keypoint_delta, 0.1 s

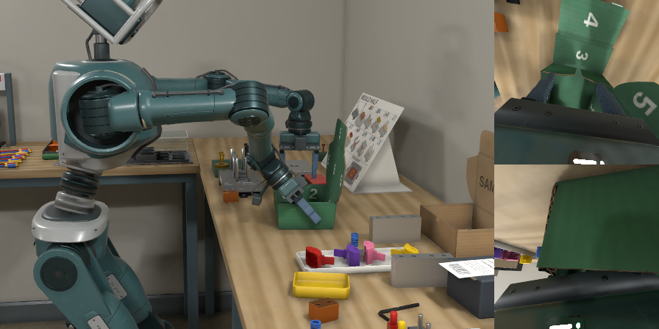R 174 504 1673, 67 73 -15, 0 20 98, 22. L 146 439 1887, -1 100 0, 100 1 2, 78. Base. Camera 1386, 0 21 98, 100 0 0

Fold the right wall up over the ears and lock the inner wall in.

R499508500500499503501498494 L501516501500500497500500500 B500500500
